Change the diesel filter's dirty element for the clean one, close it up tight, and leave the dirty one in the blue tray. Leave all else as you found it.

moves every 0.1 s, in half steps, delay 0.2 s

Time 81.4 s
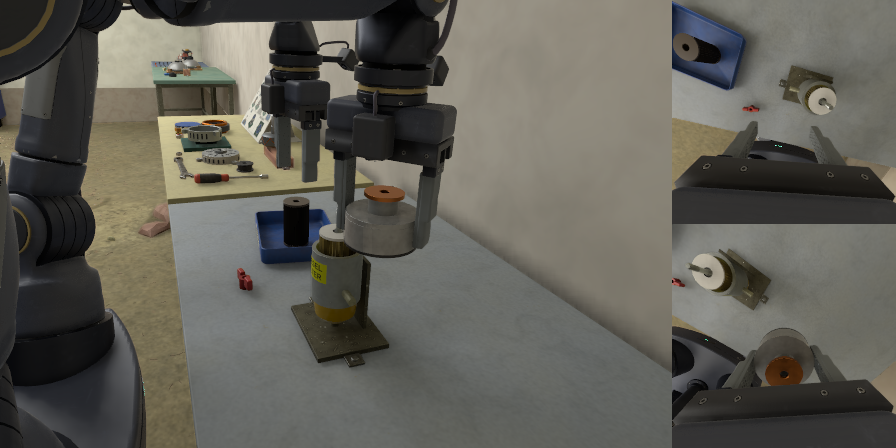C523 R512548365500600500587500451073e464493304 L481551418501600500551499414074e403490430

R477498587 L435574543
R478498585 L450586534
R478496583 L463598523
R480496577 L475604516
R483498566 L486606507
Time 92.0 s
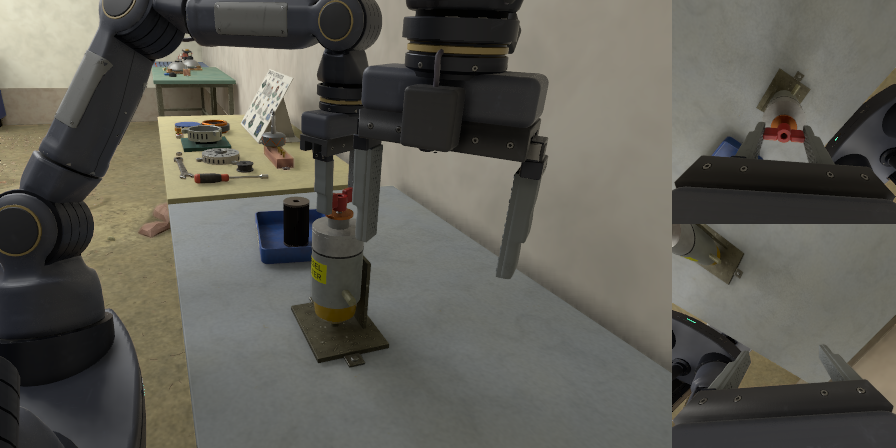C523 R520539329500600500587500451098e453492290 L504557401500600500433500426053e431499431

hold
hold
hold
L498498501500500500516
hold
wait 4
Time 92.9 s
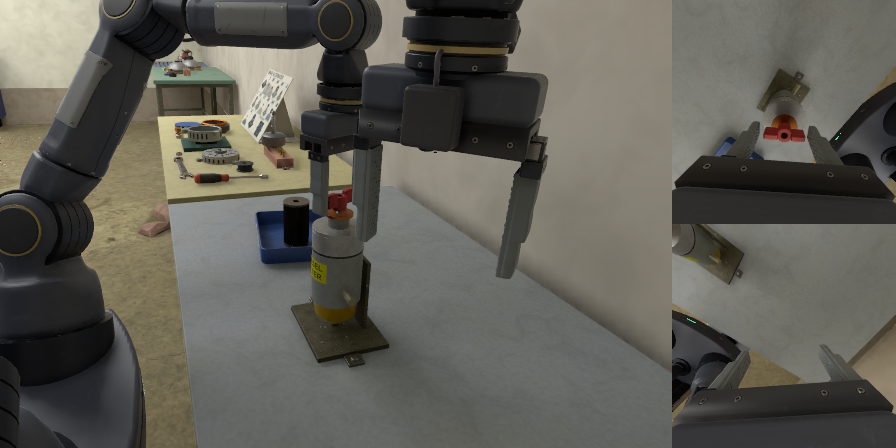C523 R520539330500600500587500451098e453492290 L504557401500600500432500426069e431499431

L484498521
L476496543499500502500
L488496561
L515498562
L543500550
L560500532
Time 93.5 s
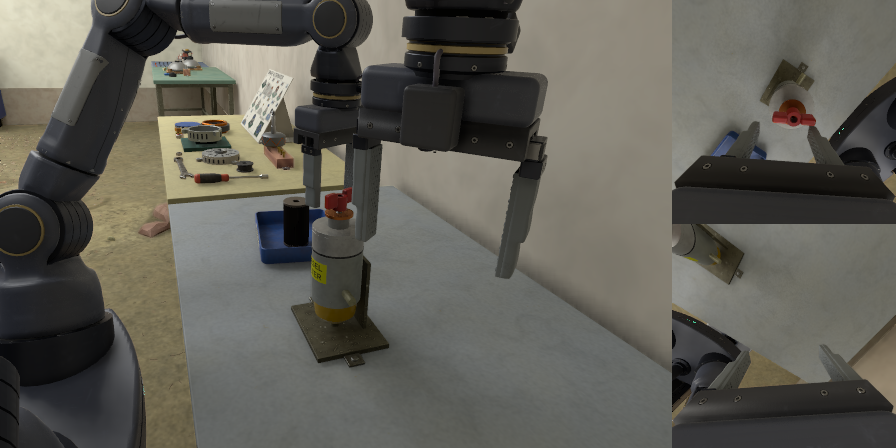C523 R520539330500600500587500451098e453492290 L502556410499600500432500426069e428498435

L567500497
L559498464
L537498439501500498500
L506498431
L470500442
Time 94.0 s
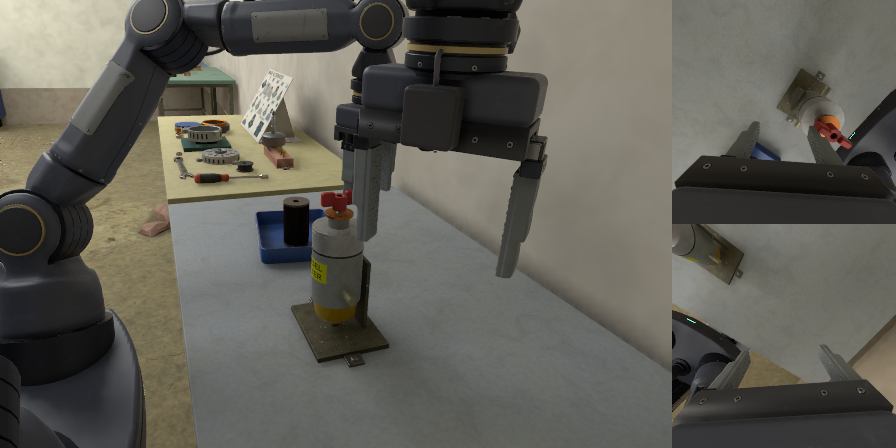C523 R520539330500600500587500451098e453492290 L517556411499600500432499426069e442505430

L442500462
L430498498
L432498530
L456498559
L486500571
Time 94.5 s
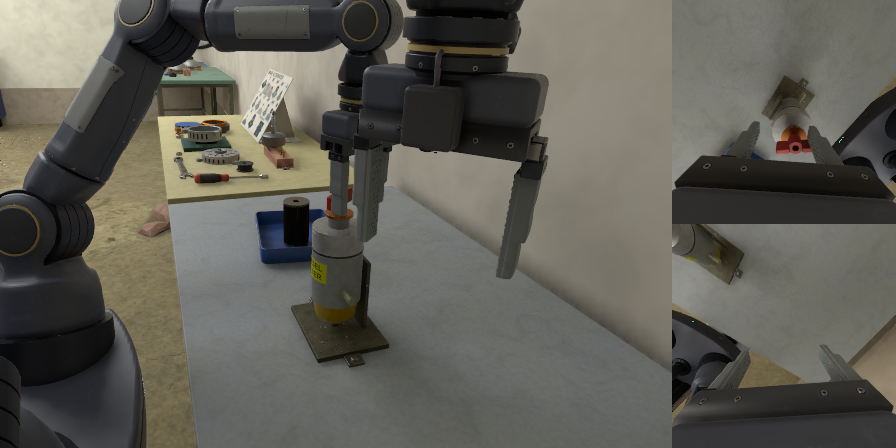C523 R520539329500600500587500451098e453492290 L507556403500600500432500426068e432499431

L525500562
L552500538
L565500505
L563500471
L542500443
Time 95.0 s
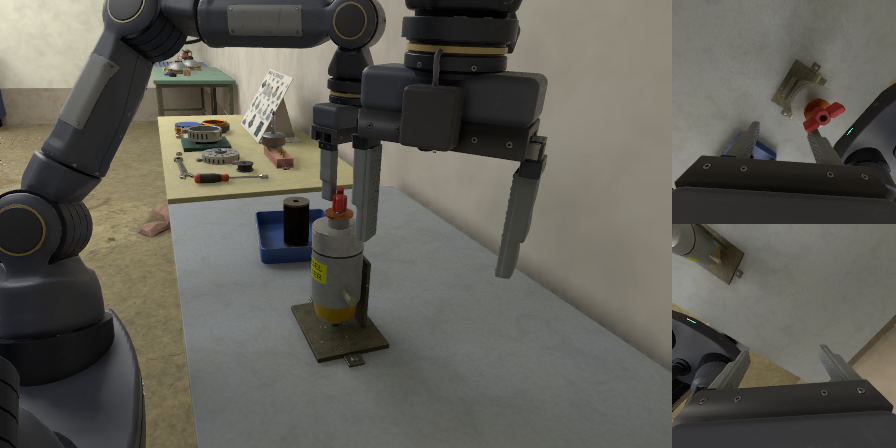C523 R520539330500600500587500451098e453492290 L510557416499600500433499426069e436502434

L512498431
L473498439
L445498457
L429498494
L431498527
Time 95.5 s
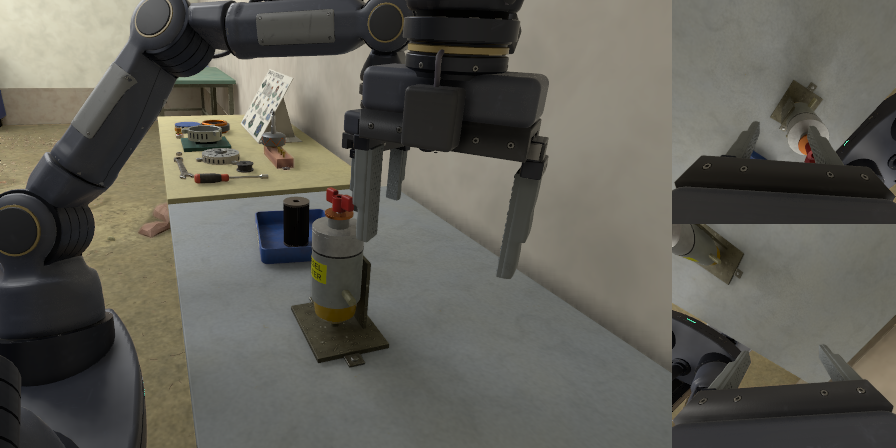C523 R520539329500600500587500451098e453492290 L514557402500600500432500426068e439502428

L452500556
L482500570
L521500563
L548500544e543526509
L564500509
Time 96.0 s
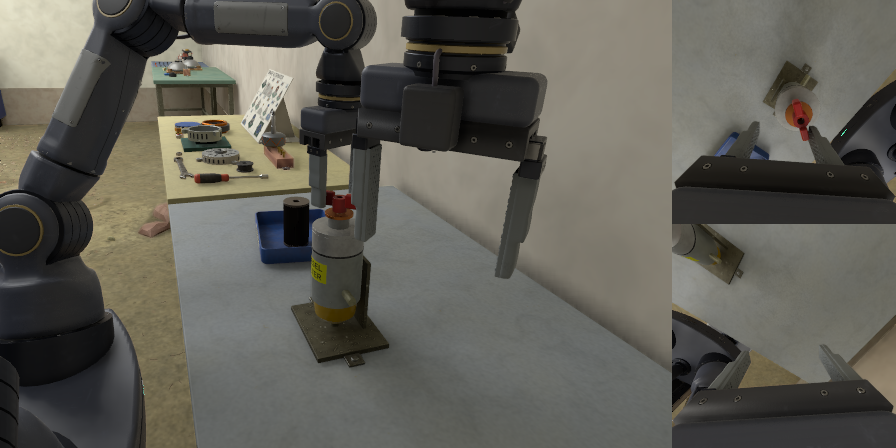C523 R520539329500600500587500451098e453492290 L504557412500600500432500426069e429499434

L564500476
L544498443
L516498432
L479498437
L450500456
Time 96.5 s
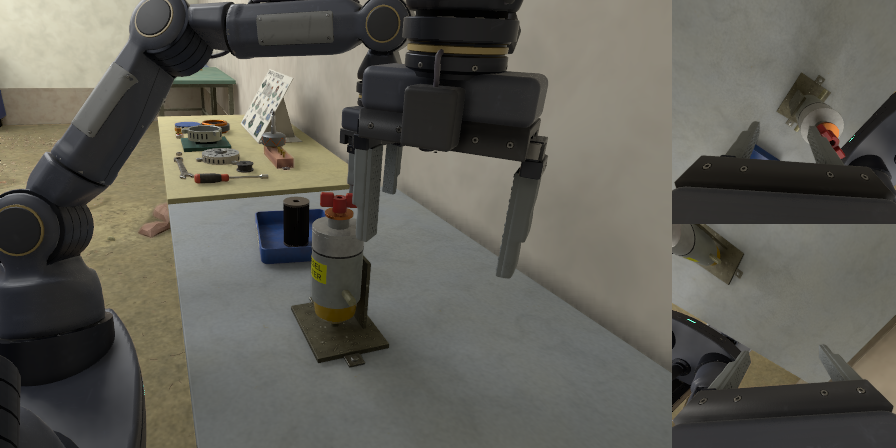C523 R520539330500600500587500451098e453492290 L517557409499600500432499426068e443505429

L431498488
L430498523
L449498553
L476498568
L514500566
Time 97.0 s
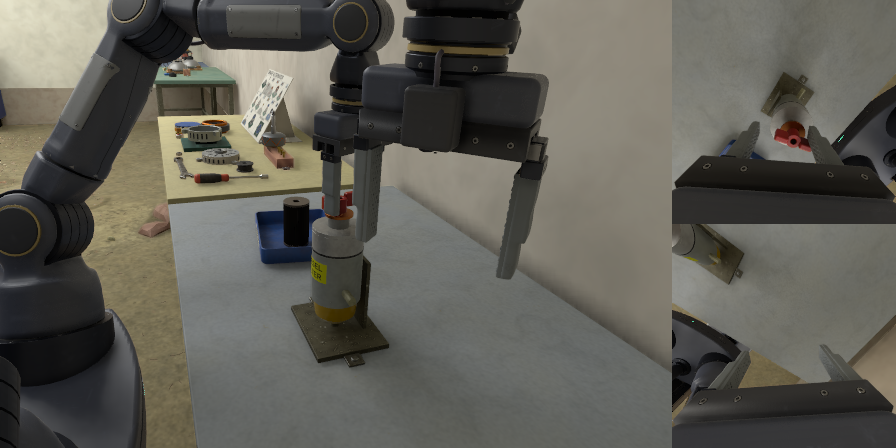C523 R520539329500600500587500451098e453492290 L505557404500600500433500426069e430498433

L544500547
L564500515
L567500480
L549500449
L522500431
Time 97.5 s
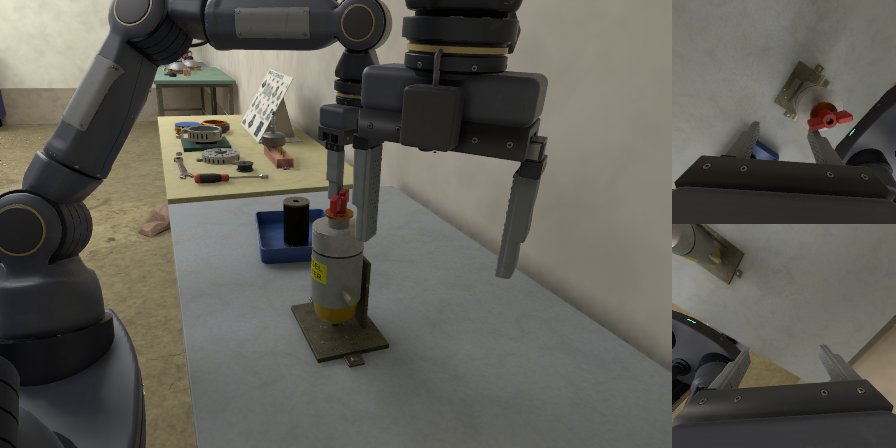C523 R520539330500600500587500451098e453492290 L513557415499600500432499426069e439503432

L484498434
L454498449
L440498468
L441500482
L454504500
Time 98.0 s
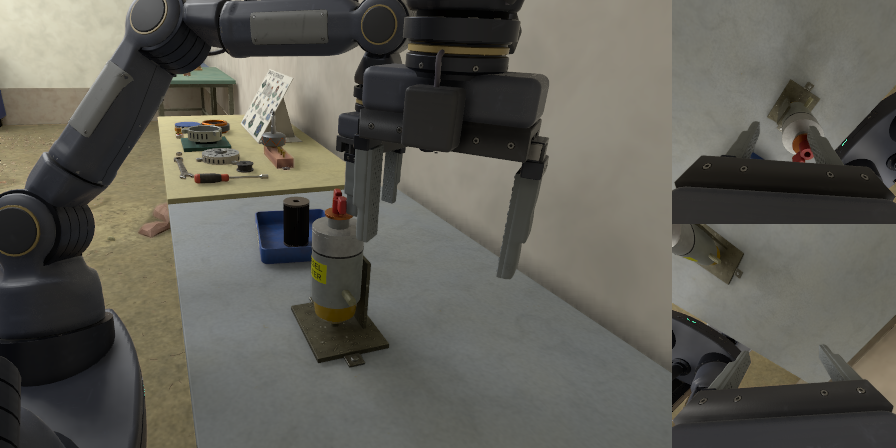C523 R520539330500600500587500451098e453492290 L512557401500600500432500426068e437501428

L470506513
L483504510
hold
hold
hold
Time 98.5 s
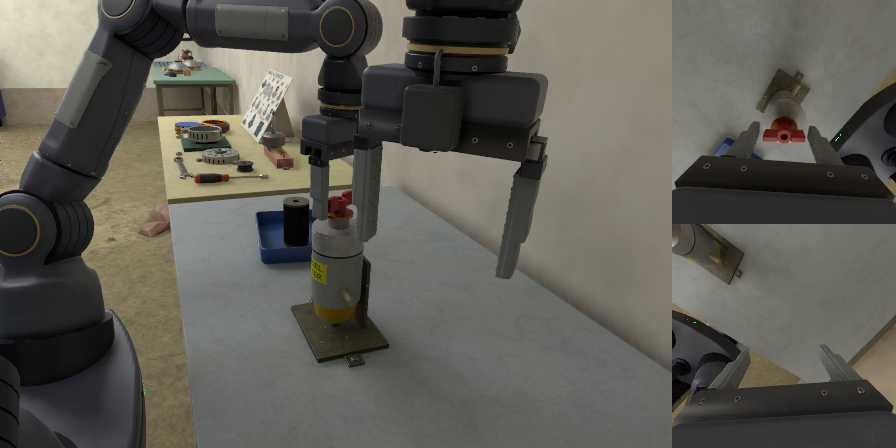C523 R520539330500600500587500451098e453492290 L504558401500600500432500426069e431498431

L498500501
L498500501500498500473
L498498501500492500500
L499498502500486500500
hold
hold
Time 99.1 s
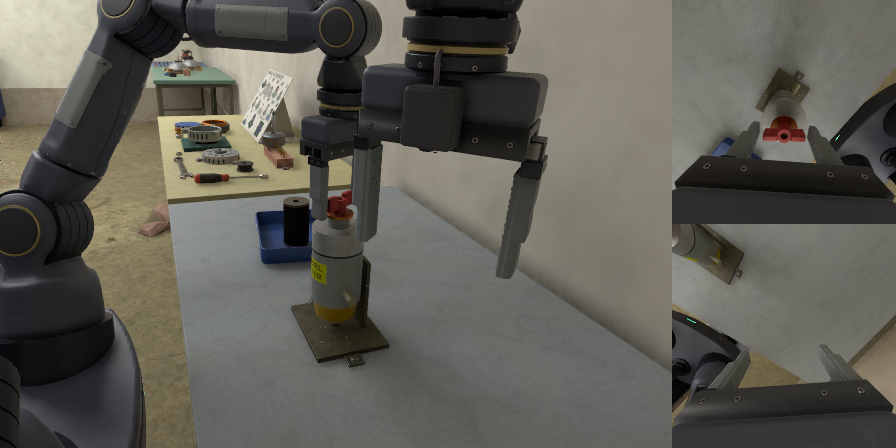C523 R520539330500600500587500451098e453492290 L504558401500600500435500424069e431498430

hold
hold
hold
hold
L498498501501542498500
L498498501501586498500e507512520
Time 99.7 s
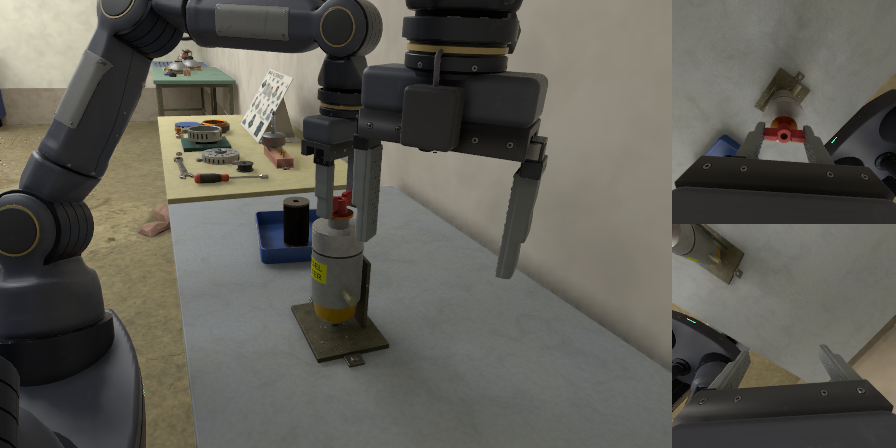C523 R520539329500600500587500451098e453492290 L504558401499600500436499423053e431498430

L498498501499612498500
L498498501499608498500
L498498501499588498500
L498498501498572499500
L498498501498558499500
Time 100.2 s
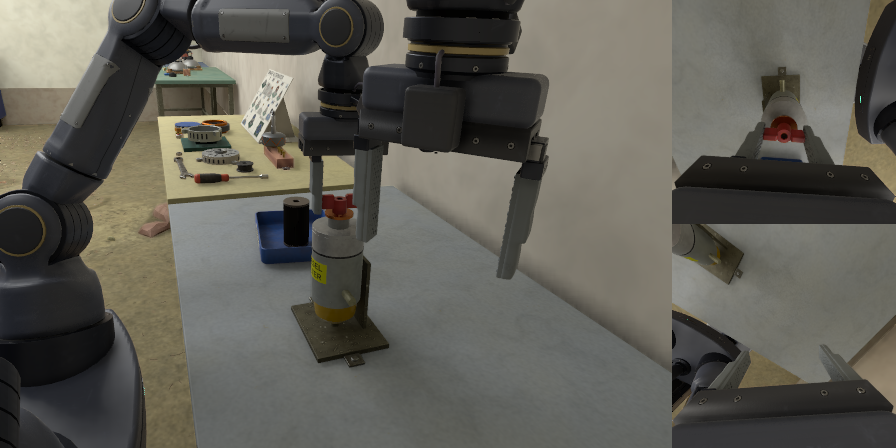C523 R520539329500600500587500451098e453492290 L504558401499600501400499493053e433501435

L498498501498552499500
L498498501498552499500
L498498501498552499500
L498498501498552499500
L498498501498554499500
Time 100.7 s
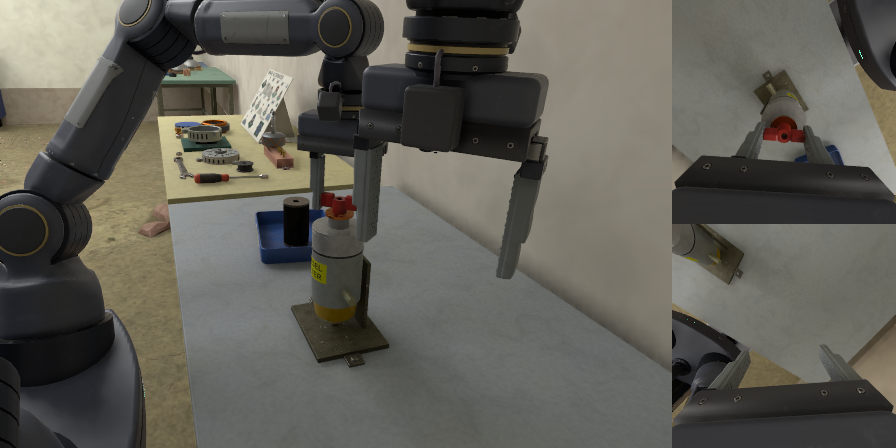C523 R520539329500600500587500451098e453492290 L504558401500600501408499539053e434503437

L498498501498558499500
L498498501498558499500
L496498501498548499500
L496498501498534501500
L496498501498528501500
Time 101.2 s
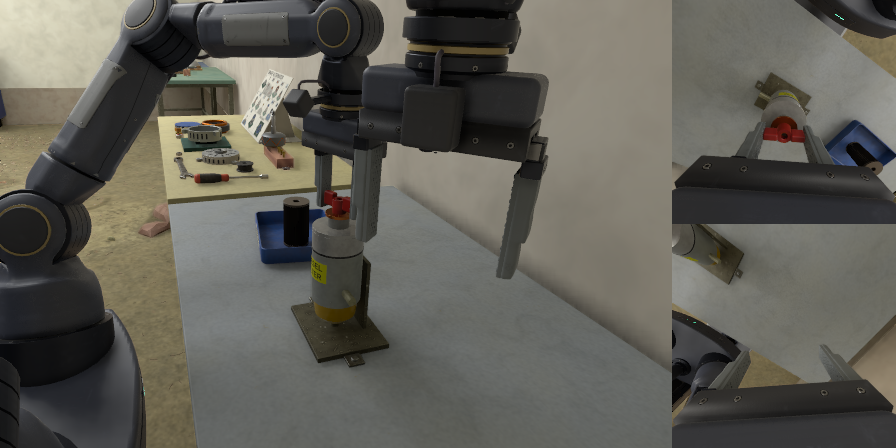C523 R520539329500600500587500451098e453492290 L504558401500600501433499574053e435504438

L496498501498526501500
L496498501498526501500
L496498501498526501500
L496498501498526501500
L496498501498528501500
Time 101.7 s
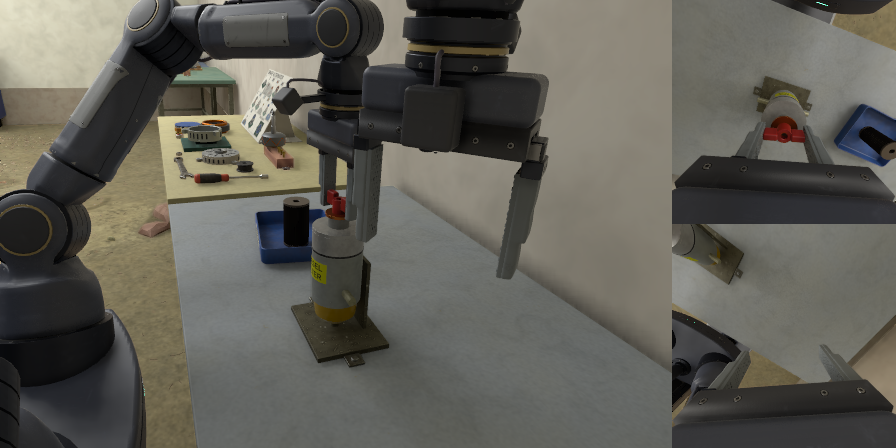C523 R520539329500600500587500451098e453492290 L504558401500600501448499586053e436505439

L496498501498528501500
L496498501498528501500
L498498501500500500500
hold
hold
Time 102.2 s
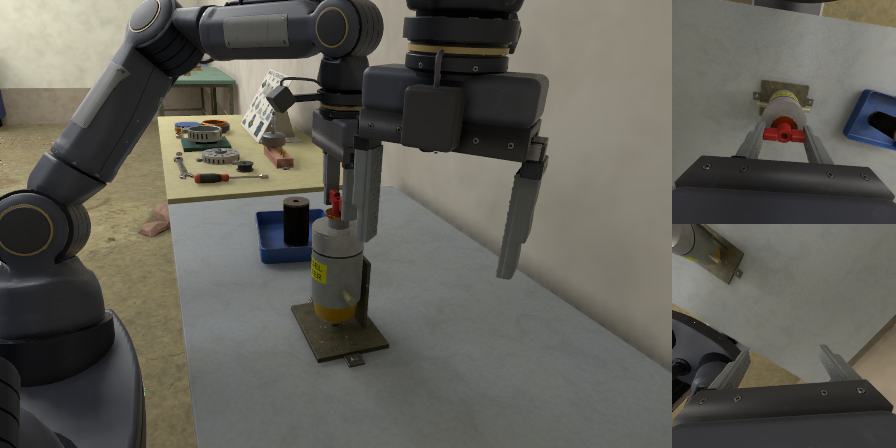C523 R520539329500600500587500451098e453492290 L504558401500600501462499593053e436505440

hold
hold
L498498501500500500500
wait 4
L498498501500500500527
hold
hold
hold
L498500499
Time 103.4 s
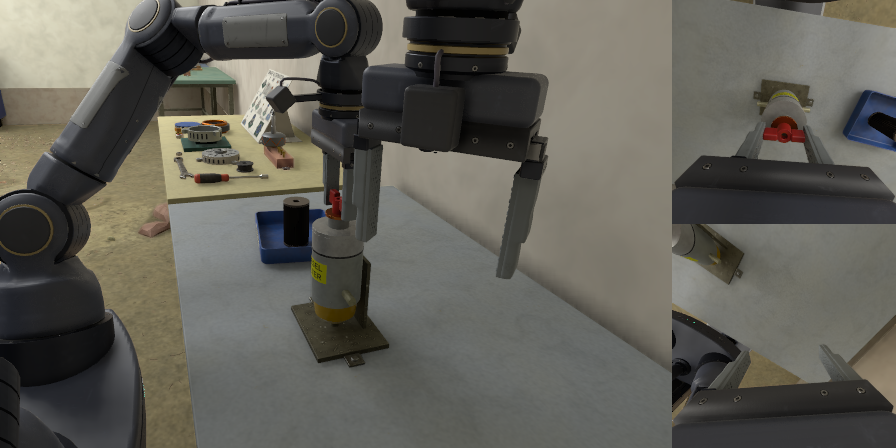C523 R520539329500600500587500451098e453492290 L504558401501600501461499592055e436505440

hold
hold
hold
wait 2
L496486499499496502500
L496468499498494501500
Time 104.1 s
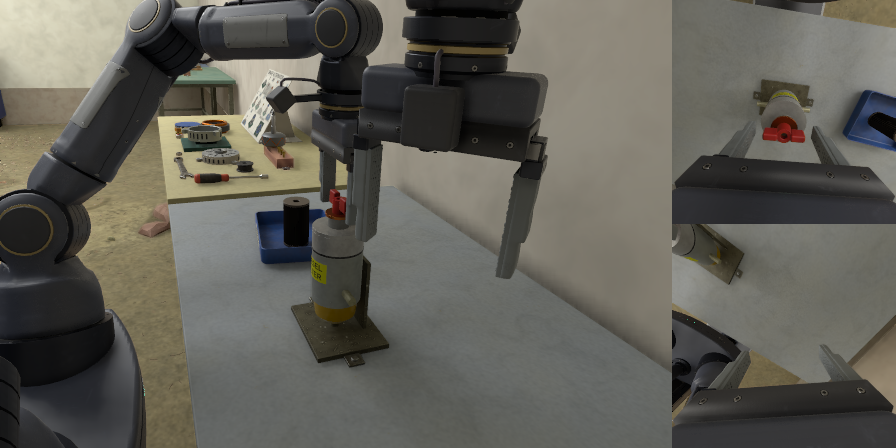C523 R520539330500600500587500451098e453492290 L504559401501600501461499592080e436505440

L498444499
L498422501
L498410499
L498412499
L498434499
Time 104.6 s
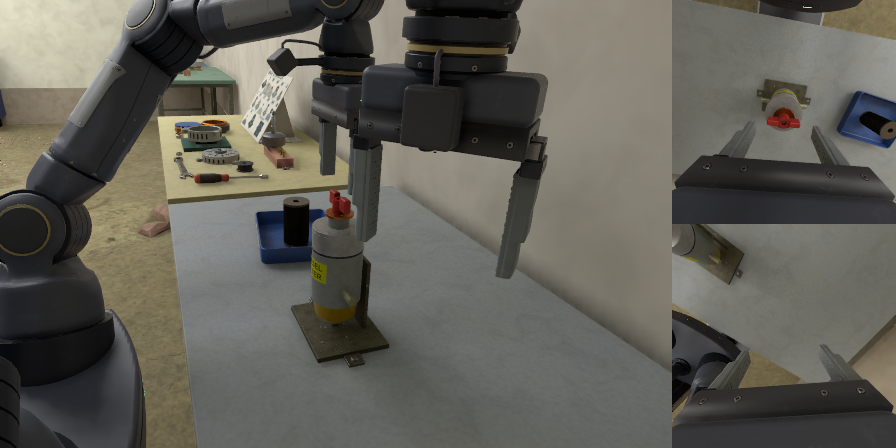C523 R520539330500600500587500451098e453492290 L504543401500600500458500591080e436504436

L498458501
L498480501
hold
hold
hold
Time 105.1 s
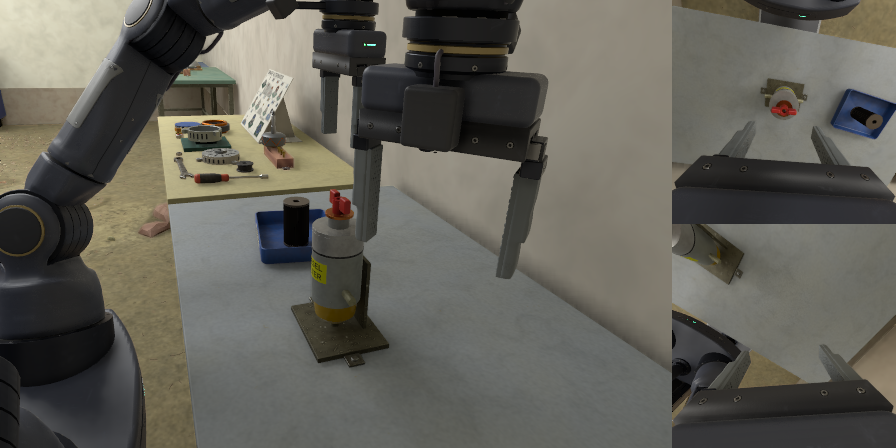C523 R520539330500600500587500451098e453492290 L504534401500600500458500591080e438503433

L496498499
hold
L497498497
hold
hold
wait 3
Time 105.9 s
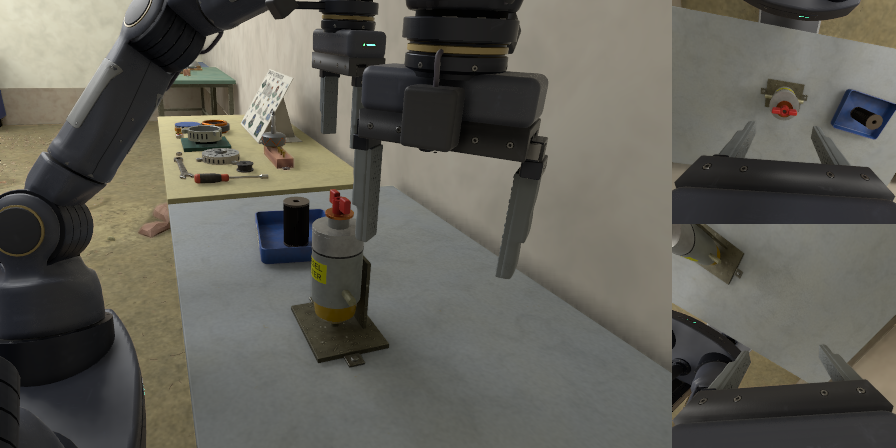C523 R520539330500600500587500451098e453492290 L504533401500600500458500591080e438503432

hold
hold
hold
hold
hold
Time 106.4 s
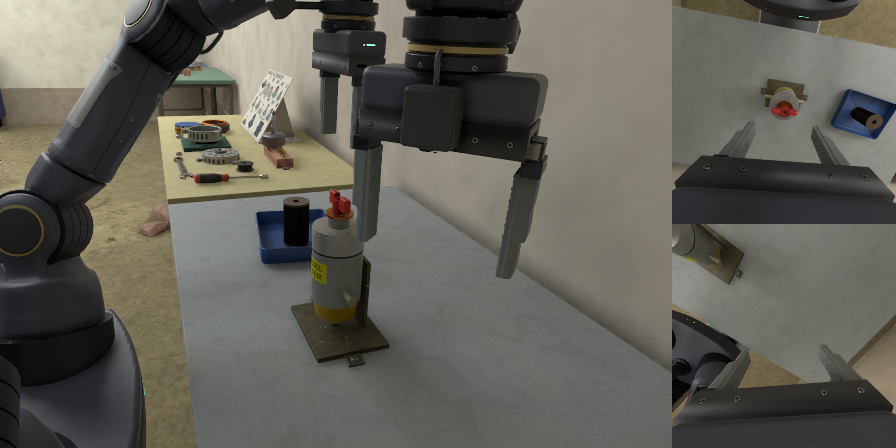C523 R520539330500600500587500451098e453492290 L504533401500600500458500591080e438503432

done
